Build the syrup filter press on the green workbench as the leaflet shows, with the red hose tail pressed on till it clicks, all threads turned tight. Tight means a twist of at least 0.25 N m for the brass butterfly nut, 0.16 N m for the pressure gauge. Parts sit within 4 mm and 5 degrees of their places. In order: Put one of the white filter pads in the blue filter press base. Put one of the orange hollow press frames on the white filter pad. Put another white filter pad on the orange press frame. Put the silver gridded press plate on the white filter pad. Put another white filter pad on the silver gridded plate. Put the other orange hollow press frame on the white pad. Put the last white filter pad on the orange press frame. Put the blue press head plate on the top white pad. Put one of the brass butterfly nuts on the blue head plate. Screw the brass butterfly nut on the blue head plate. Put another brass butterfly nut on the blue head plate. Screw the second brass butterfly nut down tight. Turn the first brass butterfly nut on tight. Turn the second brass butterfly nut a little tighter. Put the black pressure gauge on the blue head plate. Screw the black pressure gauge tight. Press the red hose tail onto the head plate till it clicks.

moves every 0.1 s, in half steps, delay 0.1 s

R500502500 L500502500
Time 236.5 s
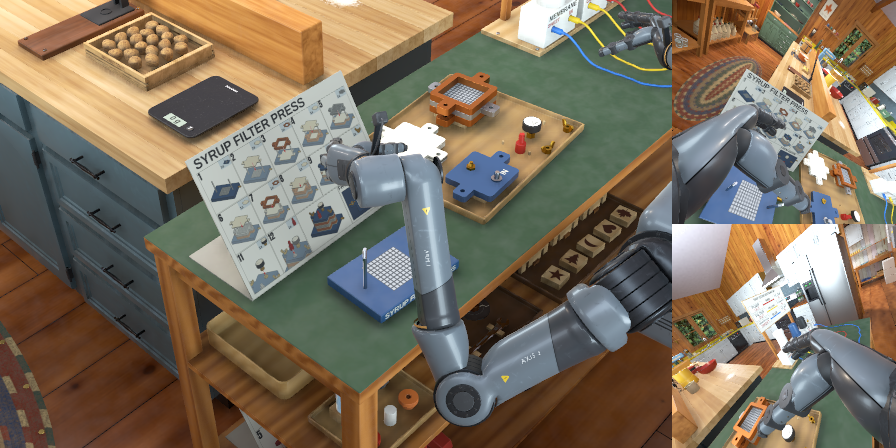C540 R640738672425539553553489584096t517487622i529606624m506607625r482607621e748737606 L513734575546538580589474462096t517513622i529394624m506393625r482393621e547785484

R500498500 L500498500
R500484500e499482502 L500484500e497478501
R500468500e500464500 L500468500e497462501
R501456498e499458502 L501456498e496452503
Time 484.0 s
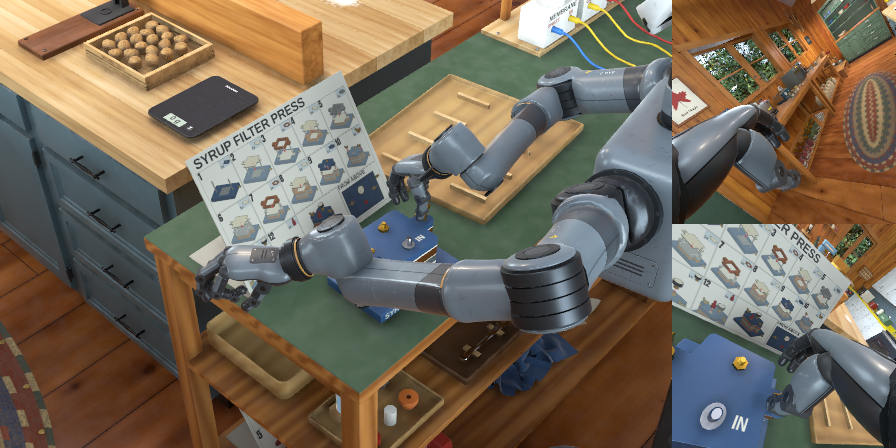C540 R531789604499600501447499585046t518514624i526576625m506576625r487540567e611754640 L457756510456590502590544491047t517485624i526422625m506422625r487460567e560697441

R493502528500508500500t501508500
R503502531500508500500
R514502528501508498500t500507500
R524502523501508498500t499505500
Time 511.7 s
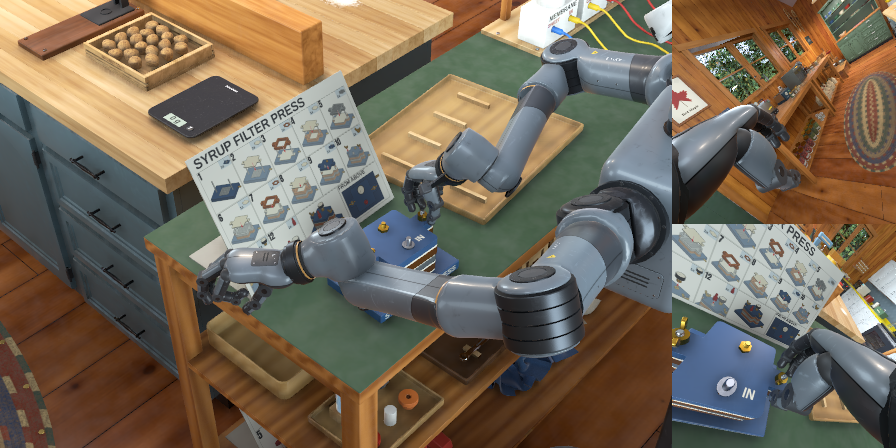C540 R539788597499600500450500587031t517521623i526572625m506566622r487540566e611741646 L458756509456590503590544492047t517485624i526422625m506422625r487460567e557698442

R495510522m500537505
R493498521e501478507 L497504505
R493480521m500538504e499456513
R497470519499492497500m500532502e506456517
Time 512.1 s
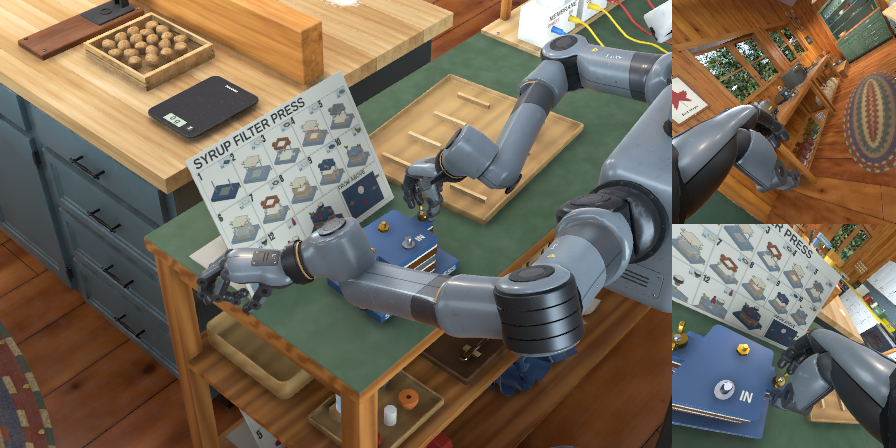C540 R539786600500600500451500587047t517521623i526572625m506597627r487540566e611737647 L457757509456590503590544491047t517485624i526422625m506422625r487460567e557697442

R497454505500480500500m500485499e513462518
R501468498500472500500m500472499
R502492492500468500500m500473498 L502500485
R498504487502464501500m500486498
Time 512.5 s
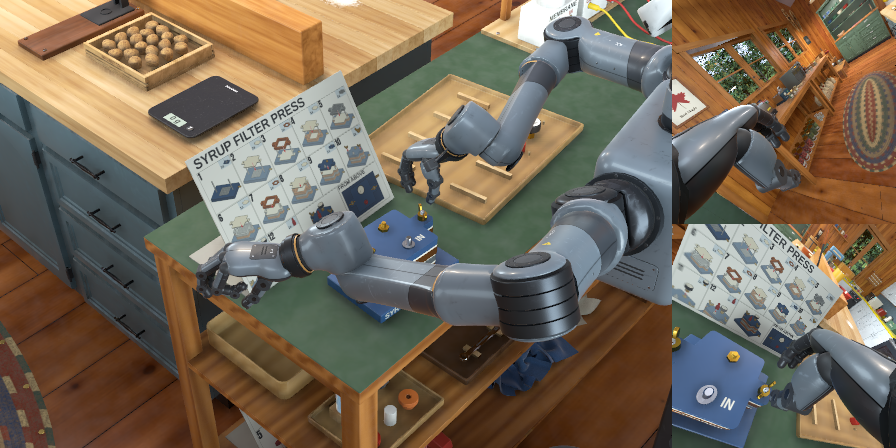C540 R538780603500600499435501576037t517521623i526572625m506578626r487540566e613732650 L457756513457590502590543491047t517485624i526422625m506422625r487460567e558697441

R497508485502464501500 L499506477
R499512481503464499500
R501514487503464499500e555510528
R499516497500468500500e559506530
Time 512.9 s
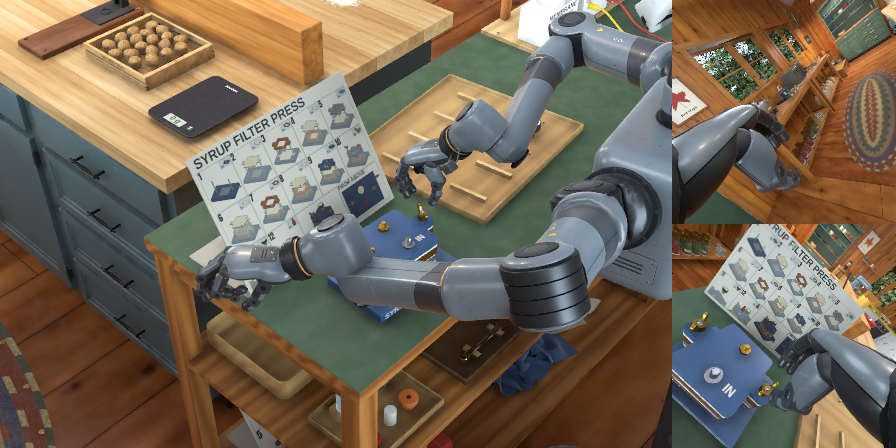C540 R538783601500600501415500552034t517522623i526572625m506573625r487540566e618732653 L457757509457590502590543492047t517485624i526422625m506422625r487460567e561696441

R501518507497472501500 L501502503
R501514510498478499500 L500502509
R502512505498486499500
R500508500500492500500
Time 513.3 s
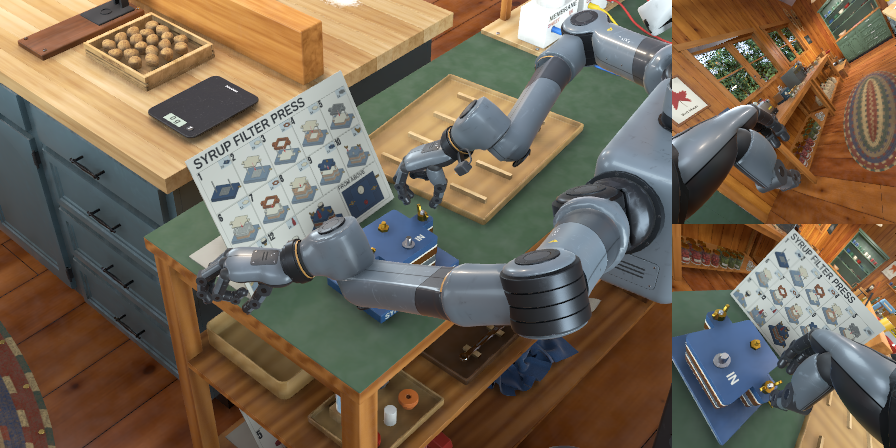C540 R538785603500600500408500539034t517522623i526572625m506573625r487540566e623732656 L457756511457590502590543491047t517485624i526422625m506422625r487460567e560697441

hold
hold
hold
hold
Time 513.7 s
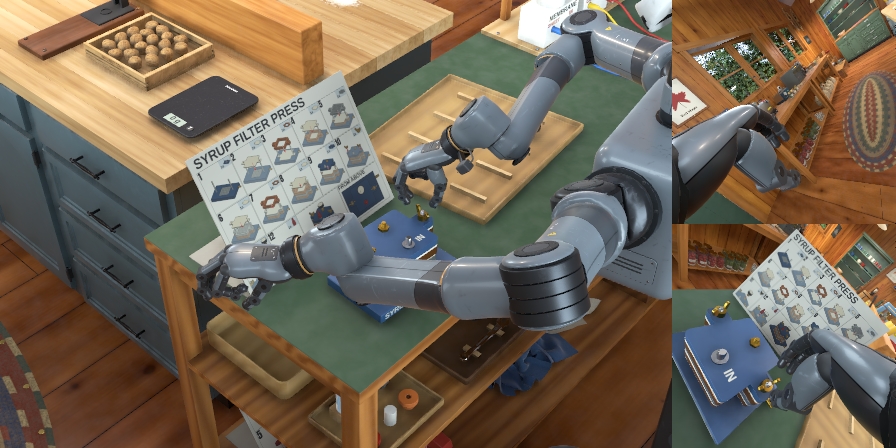C540 R538785603500600501408500538034t517522623i526572625m506573625r487540566e623732656 L457756510457590502590543491047t517485624i526422625m506422625r487460567e560696441

hold
R498502499
hold
R497502496
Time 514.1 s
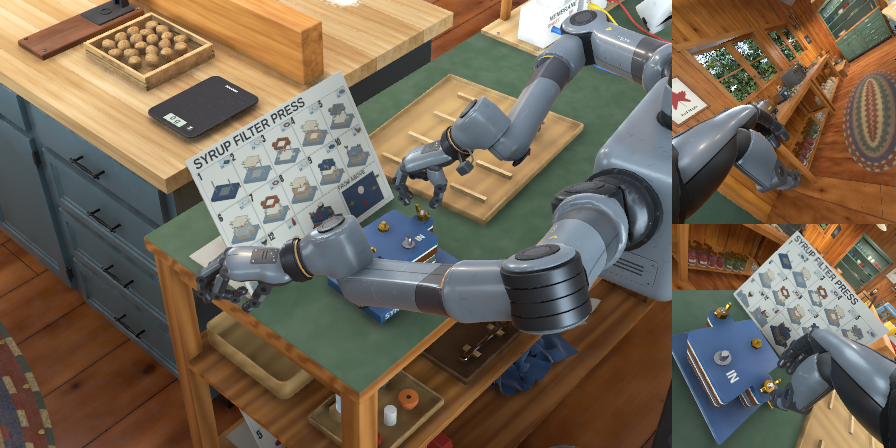C540 R538785603500600501408500538034t517522623i526572625m506573625r487540566e623732656 L457756510457590502590543491047t517485624i526422625m506422625r487460567e561696441

hold
hold
hold
hold
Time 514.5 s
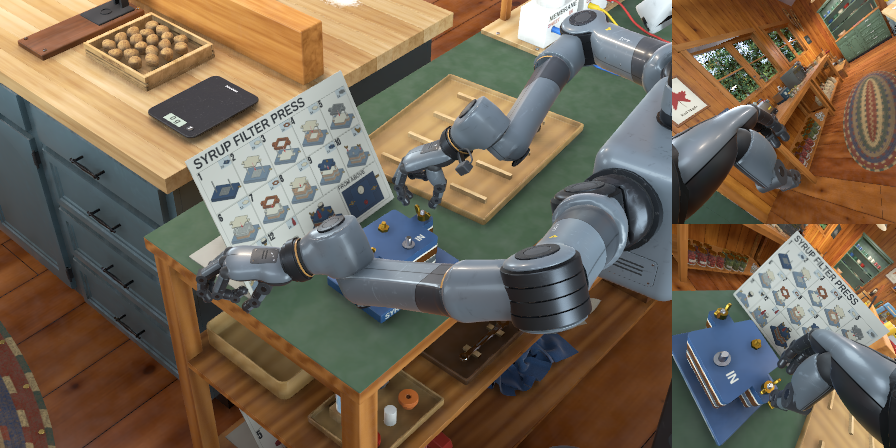C540 R538785603500600501408500538034t517522623i526572625m506573625r487540566e623732655 L457757510457590502590543491047t517485624i526422625m506422625r487460567e561696441

hold
R503514490i500498500m500497500
R504524484497500501500t500503500i500495500m500495500
R503526481m500495500
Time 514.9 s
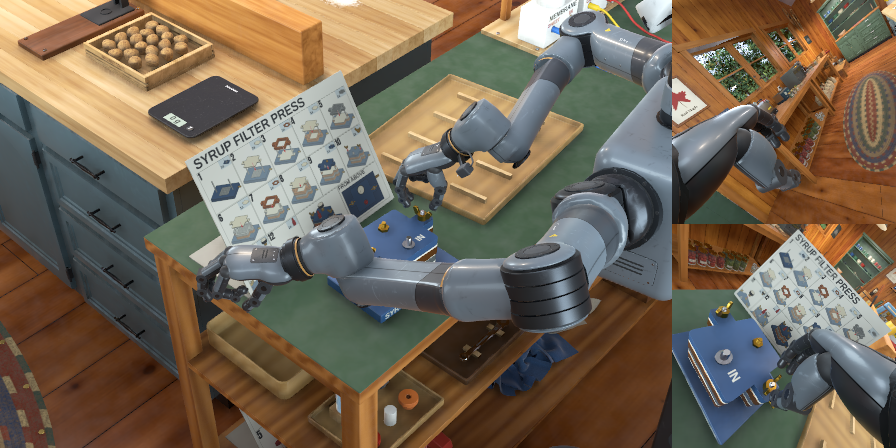C540 R538788601500600500408500538030t516522623i526569625m506569625r487540566e623734655 L457756510457590502590543491047t517485624i526422625m506422625r487460567e561696441

R503524483t500504500
R502522488m500499500
Rt503505500i500498500m500495499
Rt503507499i500497499m500493498r500500498
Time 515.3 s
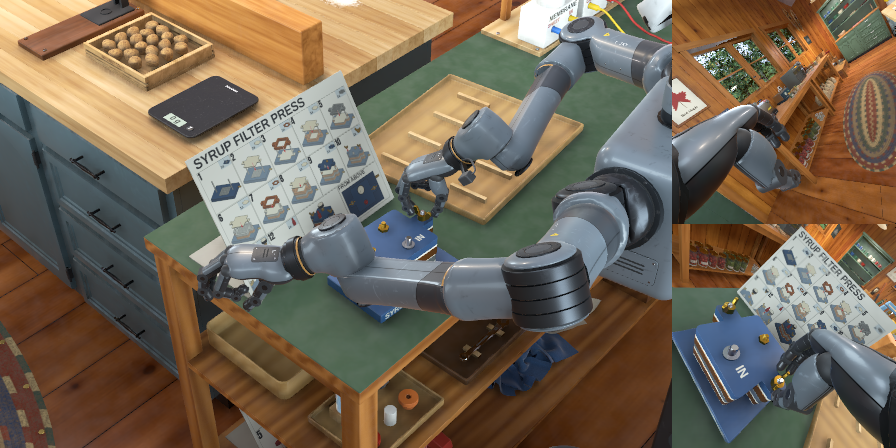C540 R539791601500600500408500539028t514523623i525566625m506570625r487540566e622736655 L457757511457590502590543491047t517485624i526422625m506422625r487460567e560696441

Rt503509498i500495499m500492497r500500497
Rt503510498m500492497
R499502490t504510501i500497500m500491500r500500498
Rt504513501
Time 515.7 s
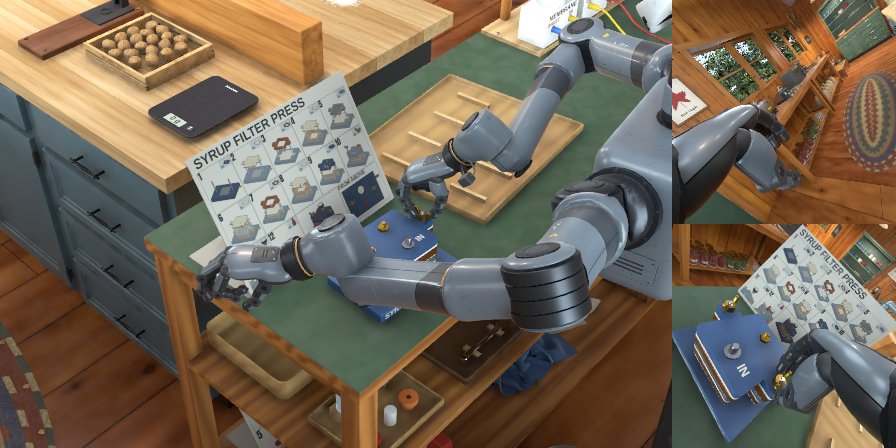C540 R539791601500600500408500539022t514527624i525562624m506569626r487540563e623736655 L457756511457590502590543491047t517485624i526422625m506422625r487460567e561696441

Rt504511501m500492500
hold
Rt504507499
Rt504506499
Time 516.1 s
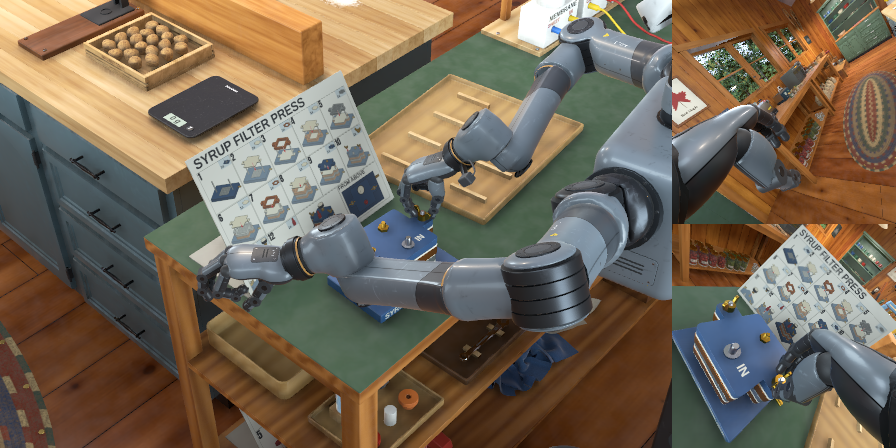C540 R539791601500600500408500539019t515530625i525561624m506569627r487540563e623736655 L457756511457590502590543491047t517485624i526422625m506422625r487460567e561696441

Rt504505499
hold
hold
hold
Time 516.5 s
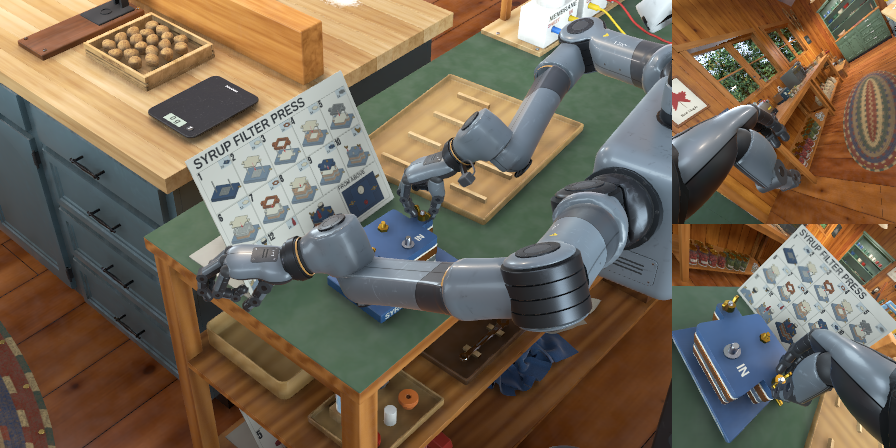C540 R539791601500600500408500539020t515529625i525561624m506569627r487540563e623736655 L457756511457590502590543491047t517485624i526422625m506422625r487460567e561696441

R498502487500502500500
R498502487500514500500
R497502489500528500500
R495502488500536500500
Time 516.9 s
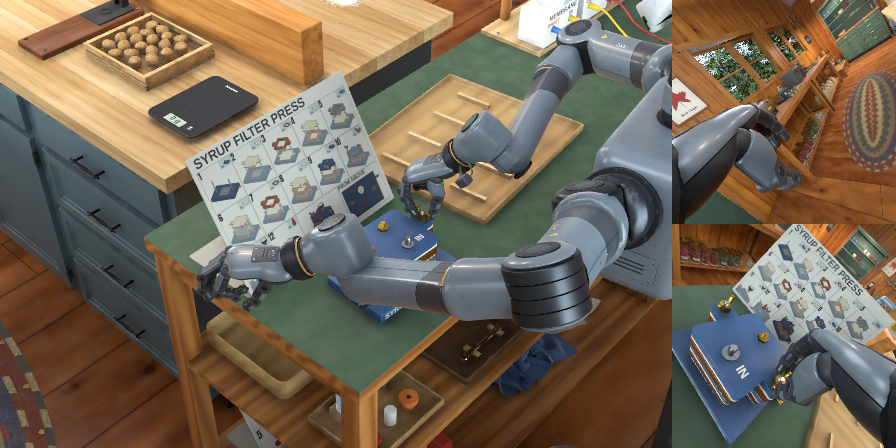C540 R539791601500600500412500548020t515529625i525561624m506569627r487540563e620737653 L457756511457590502590543491047t517485624i526422625m506422625r487460567e561696441

R495502488500538500500e493502496
R495502488500536500500e495502497
R495502488500534500500
R497502489500522500500
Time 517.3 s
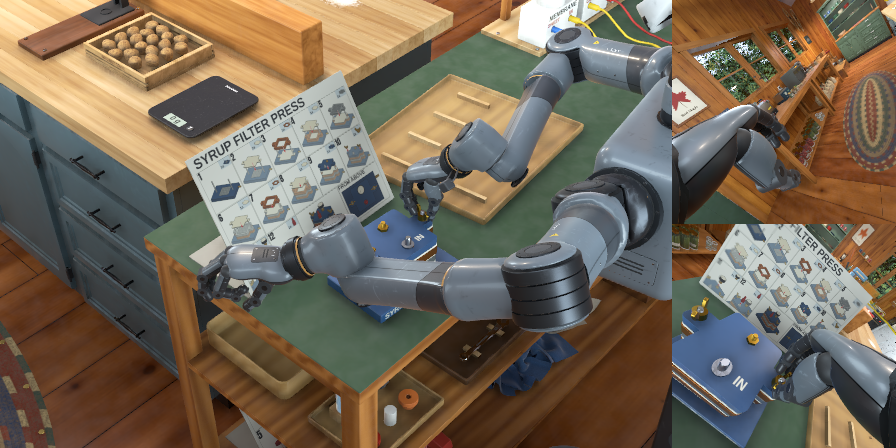C540 R539791601500600500430500571020t514529625i525561624m506569627r487540563e614740649 L457756511457590502590543491047t517485624i526422625m506422625r487460567e561697441

hold
hold
hold
R494502490500516500500
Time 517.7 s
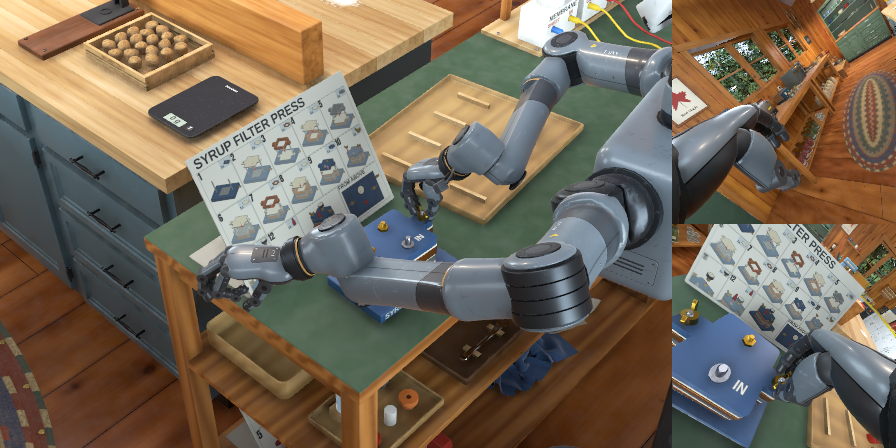C540 R539791601500600500432500574020t515529625i525561624m506569627r487540563e614740648 L457756511457590502590543491047t517485624i526422625m506422625r487460567e561697441

R494502490500532500500
R494502490500536500500
R493502492500536500500e495494497
R493502492500538500500e491480500
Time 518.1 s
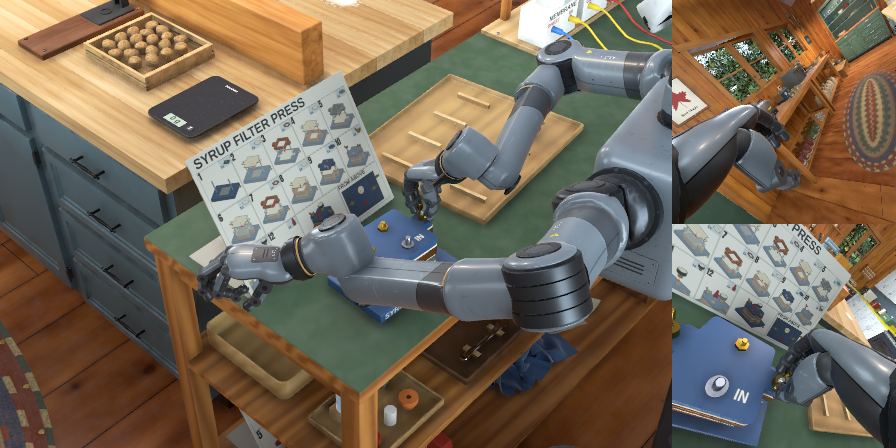C540 R539791601500600500451500587020t514529625i525561624m506569627r487540563e609742644 L457756510457590502590543491047t517485624i526422625m506422625r487460567e561696441

R493500492500538500500e490474501
R492500493500538500500e492474502
R492502493500538500500e493476501
R492500493500538500500m500493499e495476502
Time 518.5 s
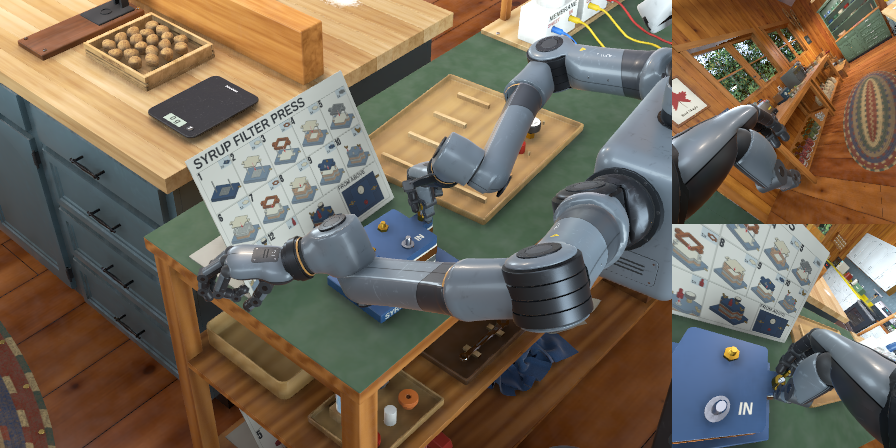C540 R539791601500600500477500597020t512529625i525561624m506569627r487540563e603737640 L458756510457590502590543491047t517485624i526422625m506422625r487460567e561696441

R491500495500538500500e495476502
R491500495500538500500e496476503
R490500497500538500500m500493499e496474503
R490500497500538500500e496480500
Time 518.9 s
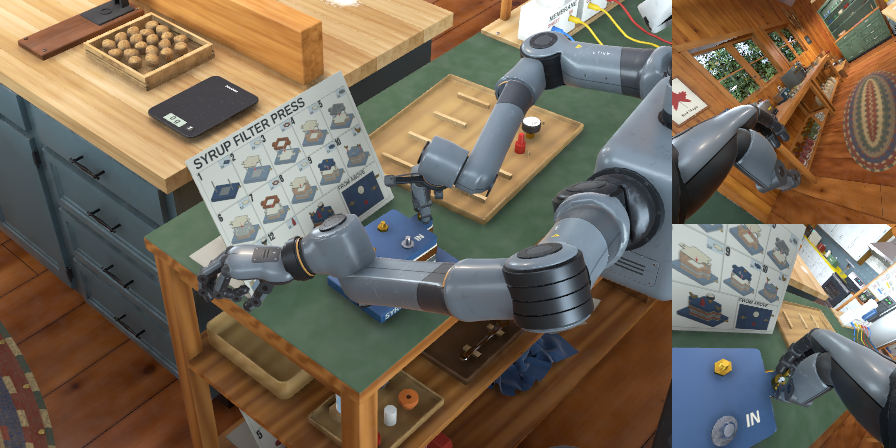C540 R539791601500600499504501600019t512529625i525561624m506568628r487540563e598733636 L458756510457590502590543491047t517485624i526422625m506422625r487460567e561696441

R490500497502536501500e500478504
R489500499502524501500e504482509
Rm500498500
Rt508504500m500497500
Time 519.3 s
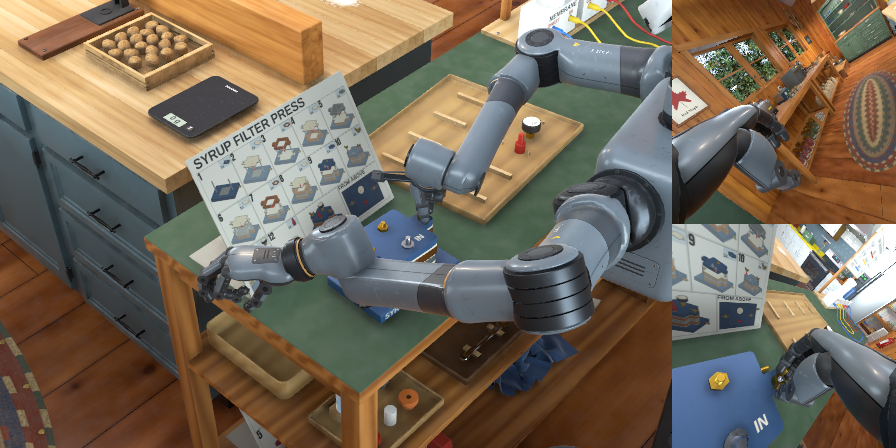C540 R539791601500600500520500598015t510530624i525562624m506562627r487540563e596730634 L458756510457590502590543491047t517485624i526422625m506422625r487460567e561697441

hold
hold
Rm500498500e513482518
Rm500497500e506452515
